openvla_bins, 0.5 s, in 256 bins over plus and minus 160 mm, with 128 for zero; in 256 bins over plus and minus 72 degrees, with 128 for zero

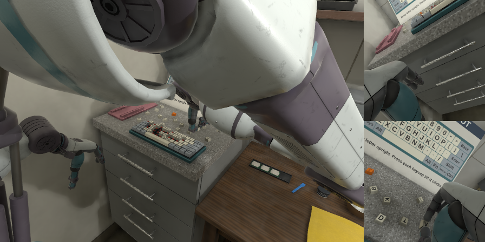R 67 36 855, -7 88 47, 66 -31 68, 3, tips 24 40 133, 27 74 136, 9 54 90. L -349 186 779, -8 87 49, -36 43 -83, 119, tips 22 14 152, 30 -130 154, 6 -130 154. Base. Camera 1332, 7 -88 -47

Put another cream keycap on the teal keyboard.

40 127 102 128 127 127 4 128 128 128 128 128 128 128 128 128 128 128 128 128 128 128 255 128 128 128 128 128 128 128 128 128 128 128 128
